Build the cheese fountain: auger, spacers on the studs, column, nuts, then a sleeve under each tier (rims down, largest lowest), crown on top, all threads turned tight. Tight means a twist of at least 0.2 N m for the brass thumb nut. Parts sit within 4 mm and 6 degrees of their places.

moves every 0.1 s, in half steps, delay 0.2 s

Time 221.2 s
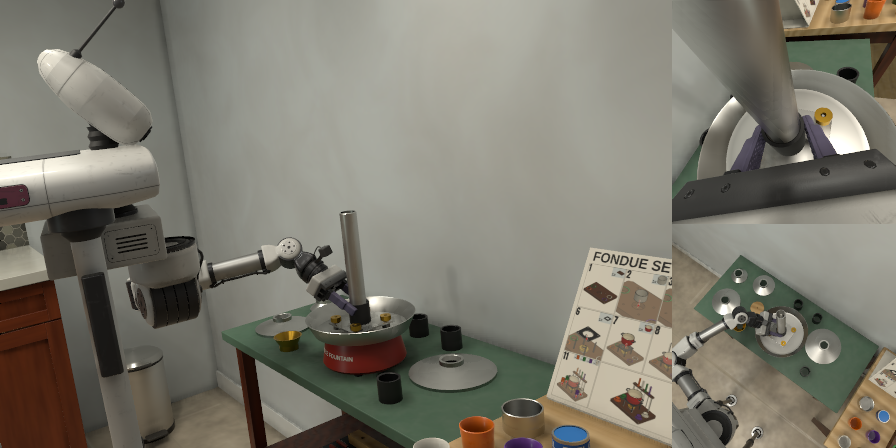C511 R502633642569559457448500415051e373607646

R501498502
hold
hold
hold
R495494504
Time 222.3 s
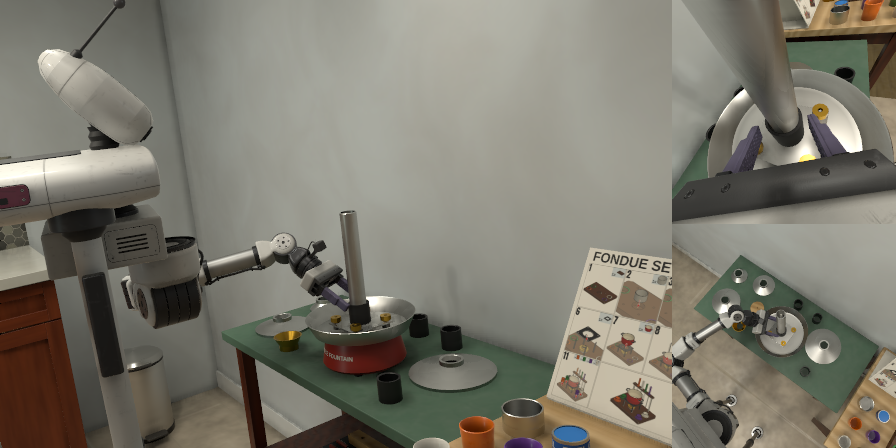C511 R498629645569559458448500415064e370605645

R452466454505476513500
R471486430506472515500
R494500419505470513500
R525504415503470514500
R551500420502472512500
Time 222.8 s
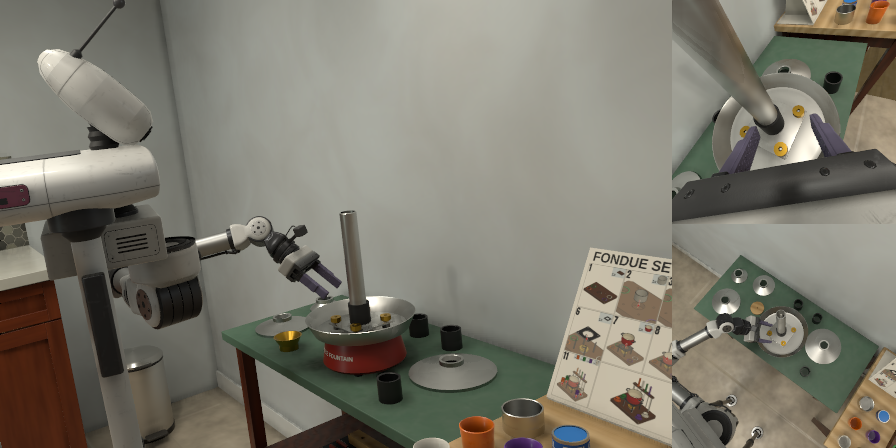C511 R486619637570566472463500407070e356590639

R576494430501474508500
R590490440500476504500e618428540
R599492451498474501500e630498555
R603496462497470499500e638516552
R603504471499468496500e642506535
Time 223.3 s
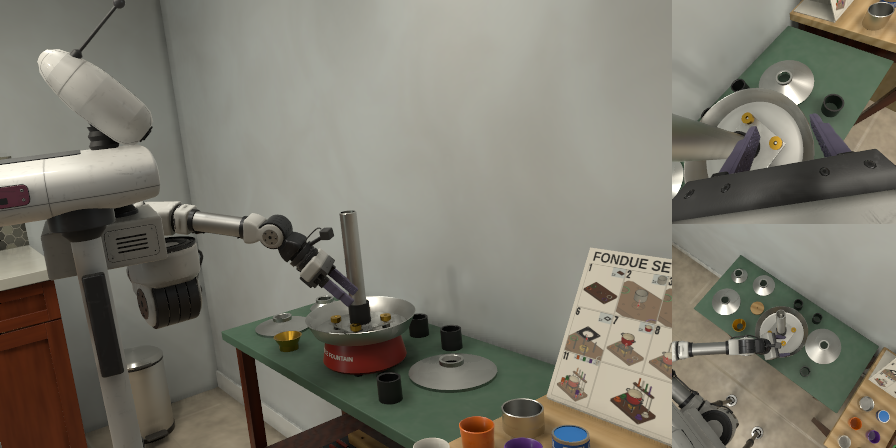C511 R500618618568573491486501401070e373560643

R598512475500466496500
R589524481500462494500
R581536488500456494500
R570546492502454493500
R560554494503452492500
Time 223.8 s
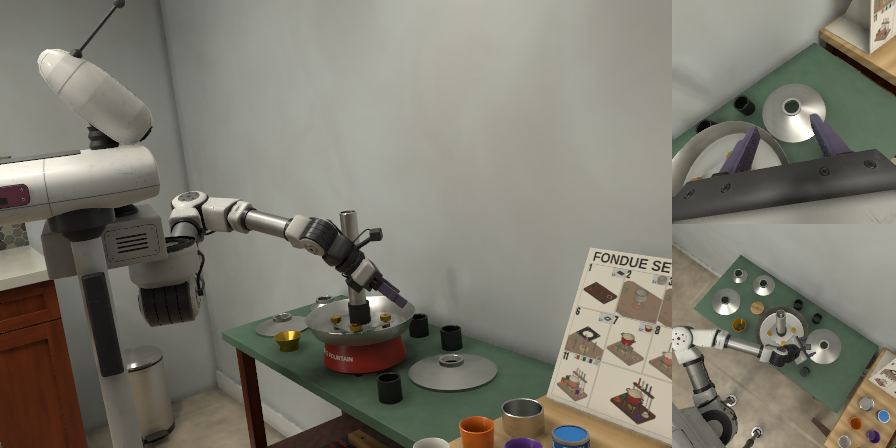C511 R526621609569571511515500401070e410564652

R550560496503452492500e623530474
R542564497503450492500e619532465
R534564500505450492500e613544459
R528568500506452493500
R522564500507456495500
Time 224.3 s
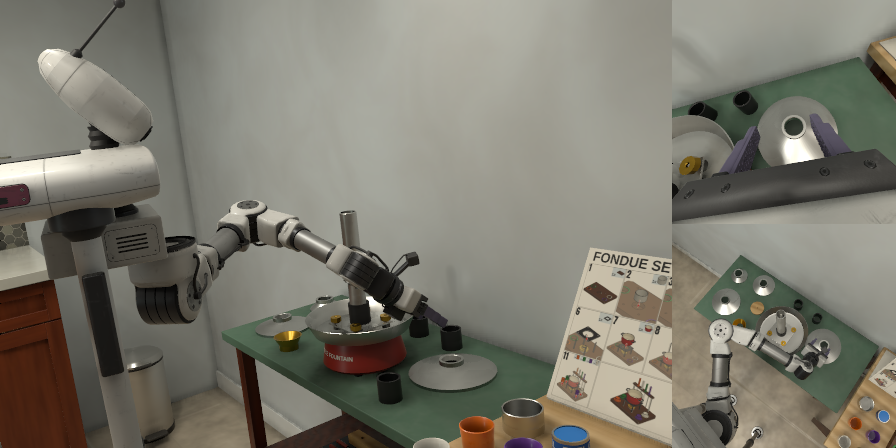C511 R542634607564566541554500416070e443573647

R516558498505460496500
R510546498503468497500
R506534500504478499500e543512466
R504520500504486499500e530490473
R504510499502492499500e518486485
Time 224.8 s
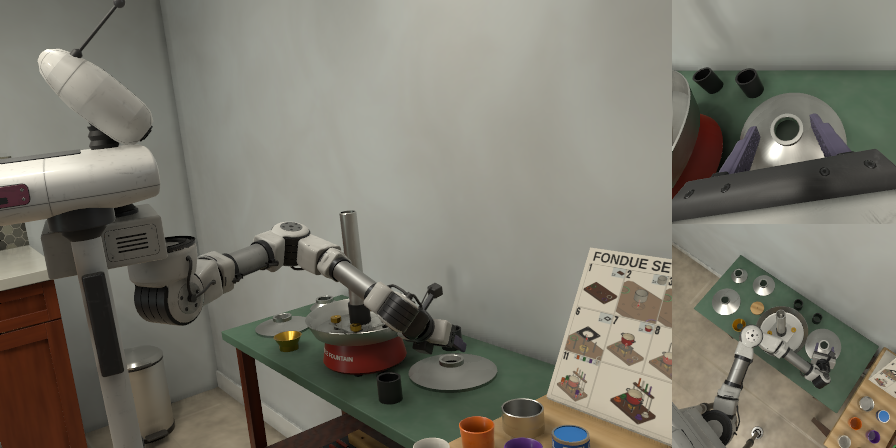C511 R547649607547560565581499442070e465586636

Re508496493
hold
hold
hold
hold
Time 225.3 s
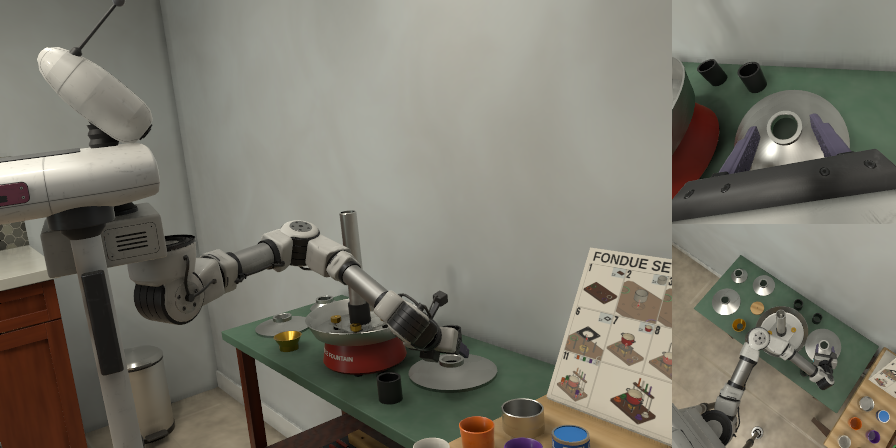C511 R548652607542559569585500448070e470585632

R503504507
R505510513
R507518519
R508522516500500500470
R507520512
R502514506
